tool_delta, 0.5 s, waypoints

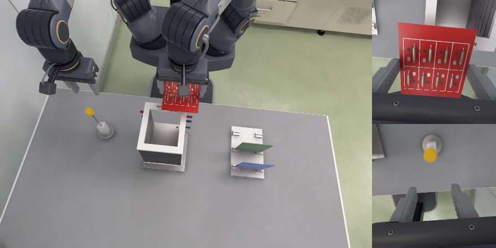R -262 570 343, 0 100 1, -100 0 9, 50. L 12 538 326, 0 100 0, -100 0 8, 99. Base. Camera 1665, 4 92 39, 100 -4 0

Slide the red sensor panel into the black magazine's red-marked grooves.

R547500519500500500500 L551542523500501501495 B500500500
